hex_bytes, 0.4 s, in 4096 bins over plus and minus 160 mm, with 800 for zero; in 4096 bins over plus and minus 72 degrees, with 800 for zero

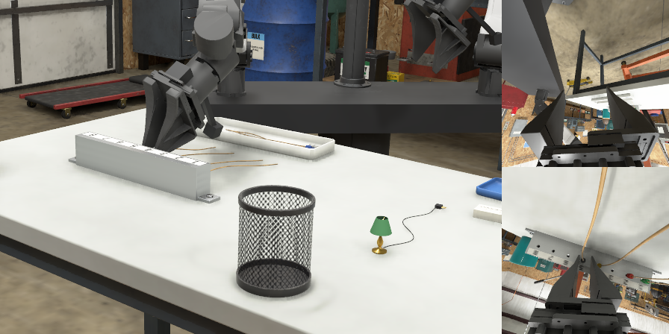R -139 359 1215, -60 59 -55, 77 23 -59, 20. L 359 279 1645, -61 78 -11, 33 13 -93, 75. Camera 389, 1 30 96, 100 -3 0

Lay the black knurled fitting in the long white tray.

8417D67E36708149FFBD5800800800800800800000
